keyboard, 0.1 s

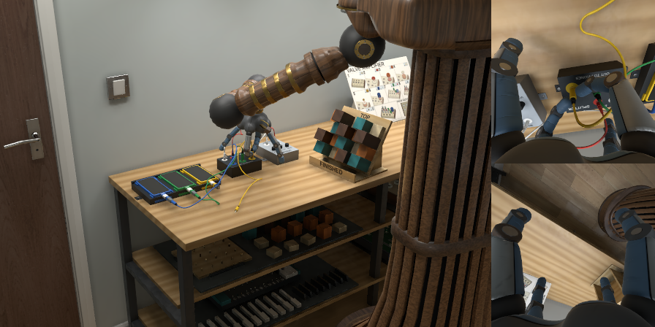R 885 654 2240, 0 100 0, -93 0 -38, 195, tips 0 -110 179, 109 0 179, 0 109 179, -109 0 179. L 16 876 2140, -8 100 3, -32 0 -95, 18, tips 0 19 161, 122 0 174, 0 -18 161, -124 0 174. Base. Camera 938, 0 39 92, 100 1 0

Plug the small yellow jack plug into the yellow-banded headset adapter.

L> z6 index 5 0 -4 ring -4 0 -3
